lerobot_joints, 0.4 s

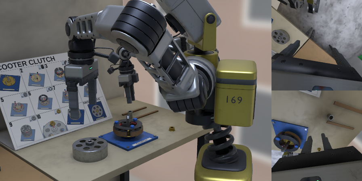R joints 99 76 -105 103 -85 90 29, 377 -391 116, -13 1 -99, -4 -100 0, 32. L joints -13 129 34 123 -50 82 -133, 319 248 296, 0 0 -100, 0 100 0, 110. Torso joints 433. Base. Camera -76 1138 618, 26 -92 -28, -96 -27 -1
{"right_j1.pos": 98.7, "right_j2.pos": 75.8, "right_j3.pos": -104.7, "right_j4.pos": 103.4, "right_j5.pos": -85.5, "right_j6.pos": 90.0, "right_j7.pos": 29.5, "right_grip.pos": 29, "left_j1.pos": -13.2, "left_j2.pos": 129.0, "left_j3.pos": 33.9, "left_j4.pos": 123.4, "left_j5.pos": -49.7, "left_j6.pos": 81.7, "left_j7.pos": -133.3, "left_grip.pos": 100, "t1.pos": 433.2, "forward.pos": 0.0, "left.pos": 0.0, "turn_left.pos": 0.0}

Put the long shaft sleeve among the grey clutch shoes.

{"right_j1.pos": 93.2, "right_j2.pos": 79.5, "right_j3.pos": -105.4, "right_j4.pos": 94.7, "right_j5.pos": -90.5, "right_j6.pos": 78.3, "right_j7.pos": 15.6, "right_grip.pos": 33, "left_j1.pos": -13.2, "left_j2.pos": 129.0, "left_j3.pos": 33.8, "left_j4.pos": 123.4, "left_j5.pos": -49.7, "left_j6.pos": 81.7, "left_j7.pos": -133.3, "left_grip.pos": 100, "t1.pos": 433.2, "forward.pos": -0.2, "left.pos": 0.0, "turn_left.pos": 0.0}
